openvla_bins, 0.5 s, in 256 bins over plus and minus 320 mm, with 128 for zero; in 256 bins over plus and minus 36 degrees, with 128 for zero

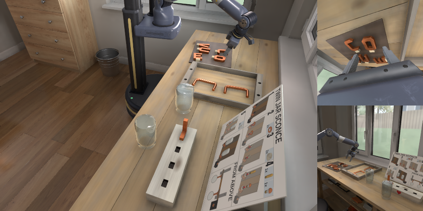R 405 -336 1267, -18 40 90, -38 81 -44, 74. Base. Camera 695, -1 -75 -66

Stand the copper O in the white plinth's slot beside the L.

129 128 142 97 82 167 171 128 128 128
